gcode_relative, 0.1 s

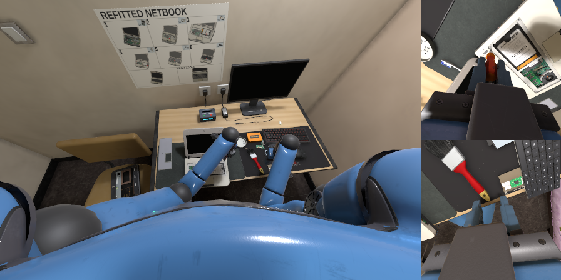R 358 -364 855, -1 1 -100, -18 -98 -1, 32. L 410 -115 868, -1 1 -100, -57 82 1, 20. Base. Head -5 60. Camera 97 -5 1614, 49 -4 -87, -8 -100 0

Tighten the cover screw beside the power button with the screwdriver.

T2 G91 G1 X0.0 Y-0.7 Z-0.8 A-0.2 B-0.4 C12.3 S0.1
